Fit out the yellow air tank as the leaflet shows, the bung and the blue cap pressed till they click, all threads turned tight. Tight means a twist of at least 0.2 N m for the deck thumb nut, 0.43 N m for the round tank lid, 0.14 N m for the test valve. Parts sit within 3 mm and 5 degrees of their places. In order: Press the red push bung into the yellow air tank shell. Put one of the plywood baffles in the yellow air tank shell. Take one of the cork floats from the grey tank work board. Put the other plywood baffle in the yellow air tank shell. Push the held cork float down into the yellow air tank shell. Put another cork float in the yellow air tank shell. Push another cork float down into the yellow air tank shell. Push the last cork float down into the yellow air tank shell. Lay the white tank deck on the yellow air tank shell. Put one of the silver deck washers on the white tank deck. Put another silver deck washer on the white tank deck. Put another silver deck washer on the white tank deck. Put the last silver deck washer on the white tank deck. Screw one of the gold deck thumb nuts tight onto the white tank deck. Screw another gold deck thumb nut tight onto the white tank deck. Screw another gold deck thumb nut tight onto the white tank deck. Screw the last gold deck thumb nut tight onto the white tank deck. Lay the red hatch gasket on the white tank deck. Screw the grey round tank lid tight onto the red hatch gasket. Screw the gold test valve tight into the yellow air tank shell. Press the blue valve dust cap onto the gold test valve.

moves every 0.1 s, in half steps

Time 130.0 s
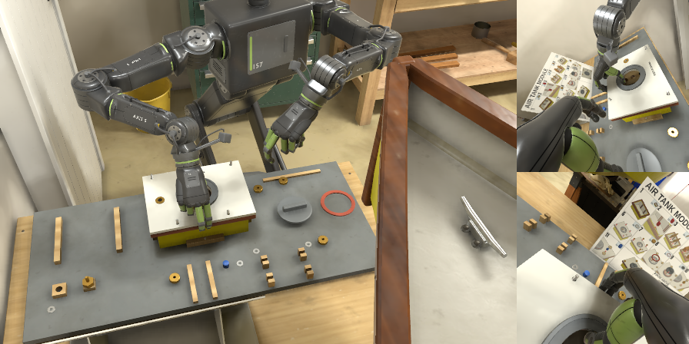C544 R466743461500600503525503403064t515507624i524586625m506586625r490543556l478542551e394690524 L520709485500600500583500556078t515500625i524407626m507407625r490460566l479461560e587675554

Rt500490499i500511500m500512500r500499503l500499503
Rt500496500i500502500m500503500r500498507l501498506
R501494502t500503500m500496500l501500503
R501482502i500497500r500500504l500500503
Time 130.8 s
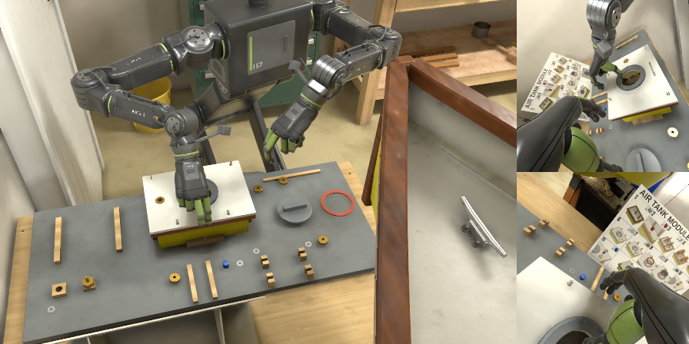C544 R466736461500600503525503403077t515501624i524592626m506592625r490540565l478540558e394689524 L520709486500600500583500556078t515500625i524407626m507407625r490460566l479461560e587675554

R501490502t500501501
hold
hold
R501486504 L510498515500496500500
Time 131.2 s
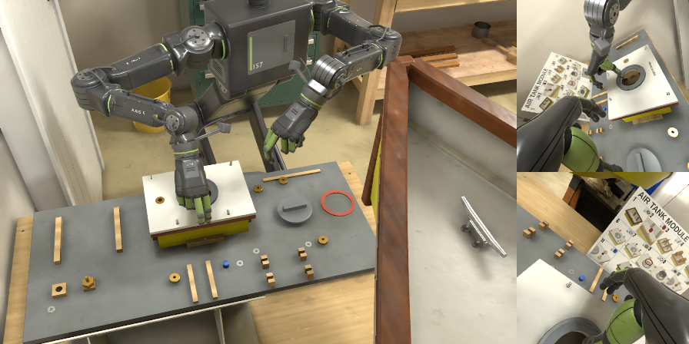C544 R466735461500600503525503403076t515502625i524592626m506592625r490540566l478540559e395689523 L520709485500600500583500556078t515500625i524407626m507407625r490460566l479461560e587675554

R501474504 L519498528500488500500
R502468503 L526496533498476501500
R502472503 L523496533498468501500
R501484502 L519496528500470500500e529476524
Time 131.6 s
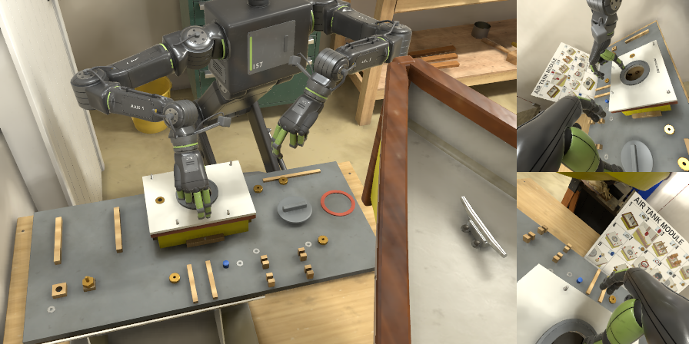C544 R466729461500600503525503403076t515502625i524592626m506592625r490540566l478540559e395689523 L524709491500600499572500569078t515500625i524407626m507407625r490460566l479461560e595673559

R498494501 L517498525500476500500e525478522
L518498526500484500500e524486520
L519498528
L515498519
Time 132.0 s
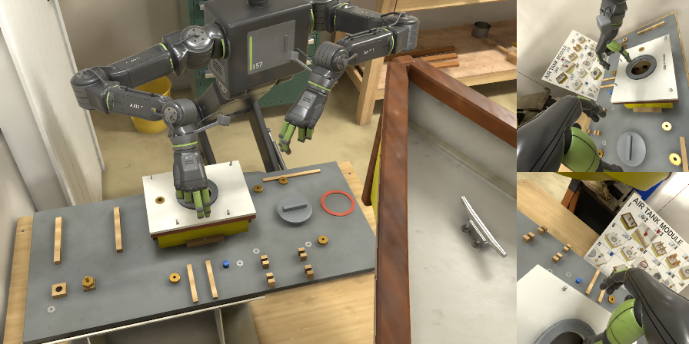C544 R466729461500600503525503403076t515502625i524592626m506592625r490540566l478540559e395689523 L528709497500600500563500578078t515500625i524407626m507407625r490460566l479461560e601670564

R502496503 L507498510
hold
hold
B500499500
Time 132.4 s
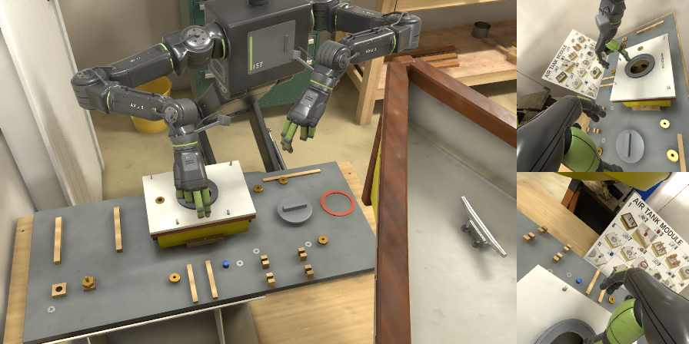C544 R466729461500600503525503403076t515502625i524592626m506592625r490540566l478540559e395689523 L529709497500600500563500578078t515500625i524407626m507407625r490460566l479461560e601670565

B498492504
B496480510
R496498501499500498500 B493467516
B492459519
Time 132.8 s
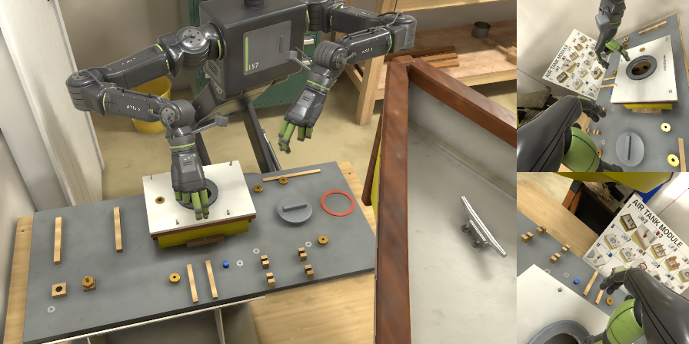C544 R464728458499600502527502404076t515502625i524592626m506592625r490540566l478540559e389689518 L525709496500600500561501579078t515500625i524407626m507407625r490460566l479461560e595670565

R490502500 L489498498 B492456521
B492461519
B494471514
B497484508
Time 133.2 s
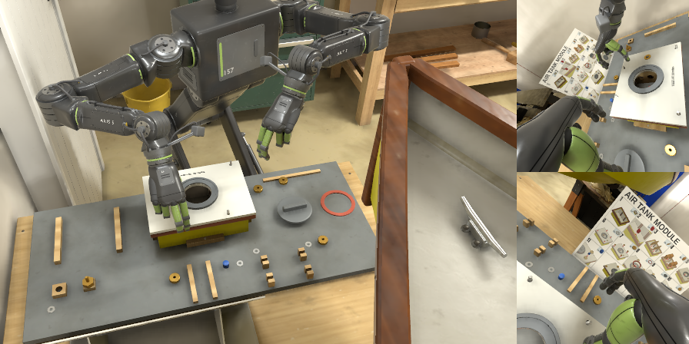C544 R453730450501600503532502405076t515502625i524592626m506592625r490540566l478540559e378689507 L512709491501600500557499582078t515500625i524407626m507407625r490460566l479461560e581670565

hold
hold
hold
hold
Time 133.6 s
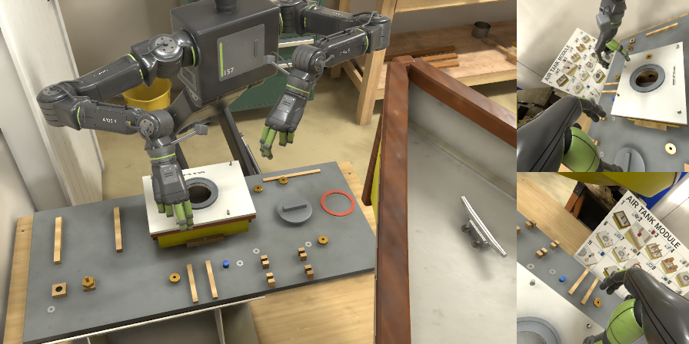C544 R456728451500600502533502406076t515502625i524592626m506592625r490540566l478540559e378689505 L515709492500600500556500583078t515500625i524407626m507407625r490460566l479461560e581670565

hold
hold
hold
hold
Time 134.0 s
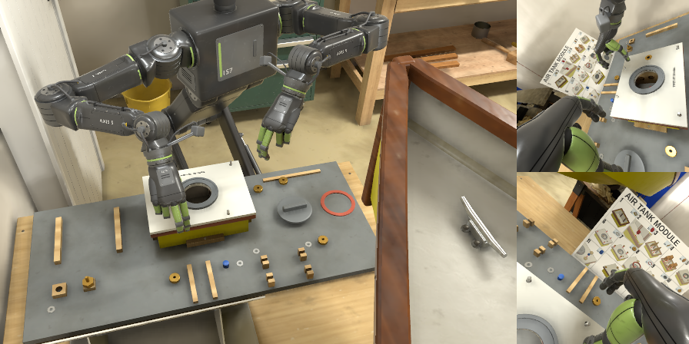C544 R454729450500600502533502406076t515502625i524592626m506592625r490540566l478540559e378689506 L513709491500600500556500583078t515500625i524407626m507407625r490460566l479461560e580670565

hold
hold
Rt500499500i499501500m500498500
Rt500496500i497505500m499486497
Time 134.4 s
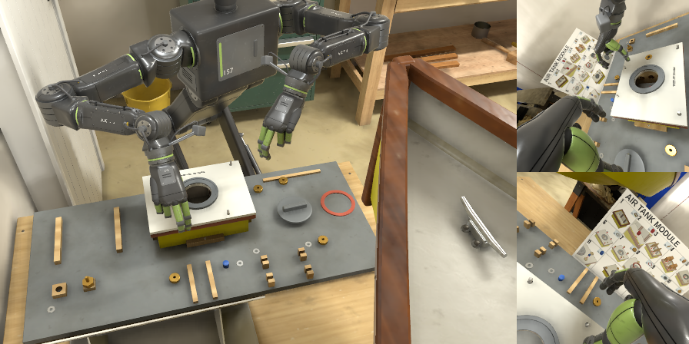C544 R454729450500600502533502406076t515501625i524593626m506592625r490540566l478540559e378689506 L513709491500600500556500583078t515500625i524407626m507407625r490460566l479461560e580670565

Rt500491499i494509499m498465482
Rt500489498i493510498m500457459
Rt501491498i495508498m501470456
hold
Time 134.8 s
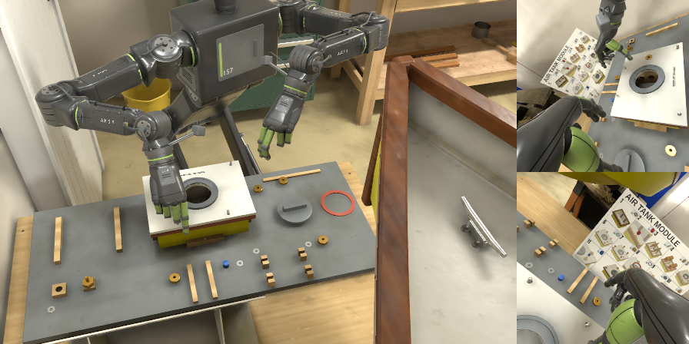C544 R454729450500600502533502406070t515490623i516604624m506546586r490540566l478540559e378689506 L513709491500600500556500583078t515500625i524407626m507407625r490460566l479461560e580670565

Rt500497500
Rm500500497
hold
hold
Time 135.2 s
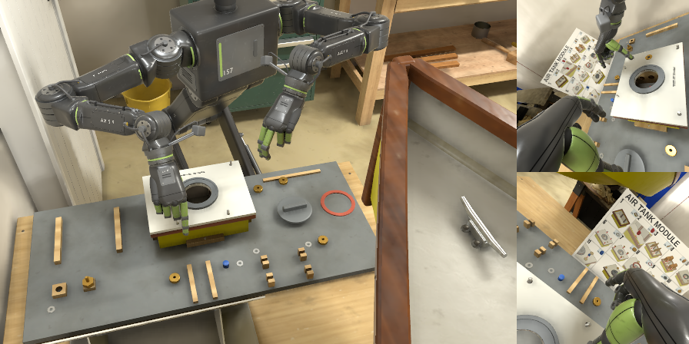C544 R454729450500600502533502406073t515487623i516606623m506544575r490540566l478540559e378689506 L513709491500600500556500583078t515500625i524407626m507407625r490460566l479461560e580670565

R517508486500496500500t500513502i499485502
R534522469500490500500t500517500i499482498
R553536453498480501500t500514498i500485495
R567546442497472500500t500510493i501486483
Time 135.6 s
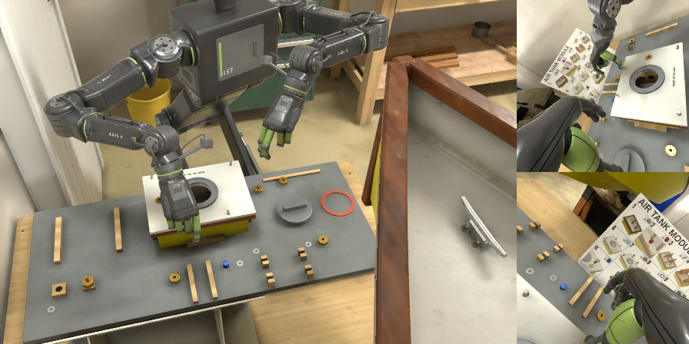C544 R463735442499600502543502410045t515505622i515586620m506544575r490540566l478540559e384693500 L513709491500600500556500583078t515500625i524407626m507407625r490460566l479461560e580670565

R576554445497468500500t501511486i501489486
R578558458497468500500t501510486i501490491
R573562486496468498500t501511490i501490498
R567562509496472498500t501511495i502489499
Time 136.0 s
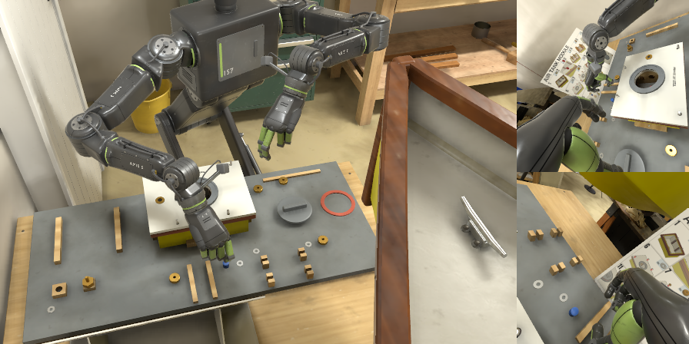C544 R479749435500600501563501423024t516519608i517570608m506544575r490540566l478540559e397701492 L514709491500600500556500583078t515500625i524407626m507407625r490460566l479461560e580670565

R551550521497480500500t501509498i501494499
R536538521497486500500
R524524517499492498500t500507498i501491496m500500497r500500498l501500499
R517516515t500501500i500498500m501500500r500500501l501499500
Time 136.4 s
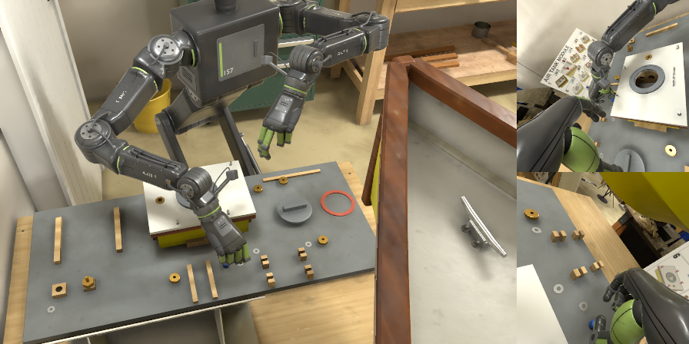C544 R486757438500600501570501429012t517527606i518564607m506544574r490540565l478540559e402706490 L513709491500600500556500583078t515500625i524407626m507407625r490460566l479461560e580670565

R508506509t500501500m500500501r500500501
Rt500503499i500497500m500500501r500500501
Rt501513495i502488494m500500497r500500497l500501498
Rt501500501i500502501m500499500r500499500l500500501
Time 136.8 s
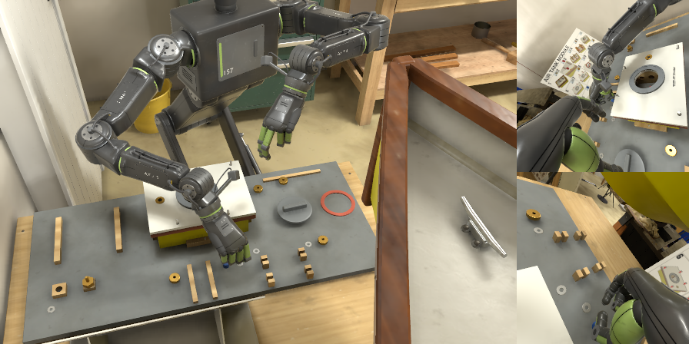C544 R487758439500600500570500429000t518535603i519556604m506544572r490540564l479539558e402706490 L513709491500600500556500583078t515500625i524407626m507407625r490460566l479461560e580670565

Rt500496502m500500501r500500501l500500501
R502498503
R505506504
R512520504498500501500e509502496
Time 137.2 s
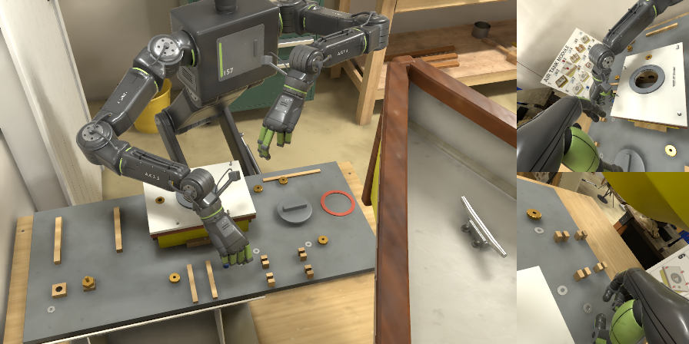C544 R488759439500600501570500429010t517529606i518565608m506544574r490540566l479539560e402707490 L513709491500600500556500583078t515500625i524407626m507407625r490460566l479461560e580670565

R515530504e514508495
R512530504
R508528504
R505522504
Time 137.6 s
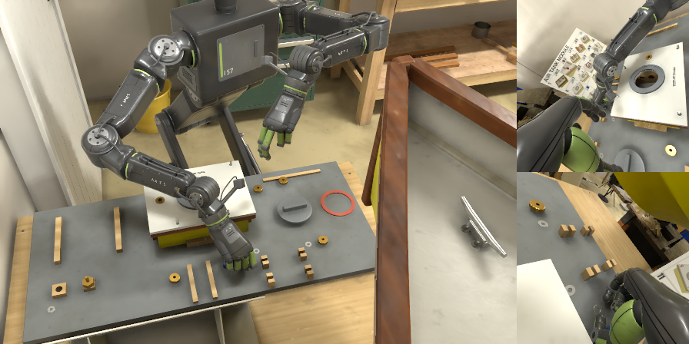C544 R490766439500600500570500429010t517529606i518565608m506544574r490540566l479539560e405709490 L514709491500600500556500583078t515500625i524407626m507407625r490460566l479461560e580670565

R502516503
R500510503
R500506503
hold
R500502503500500500500
